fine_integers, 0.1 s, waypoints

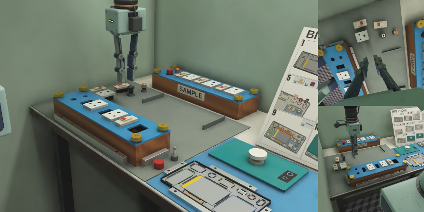R 512 132 903, -1 0 -100, 100 0 -1, 23. Base. Camera -69 -619 1200, 64 67 -38, 73 -68 2
51172,13219,90350,-22148,-22168,76,2293,0,0,0

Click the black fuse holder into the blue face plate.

53708,15784,89960,-22118,-22157,-31,2293,29,-25,1
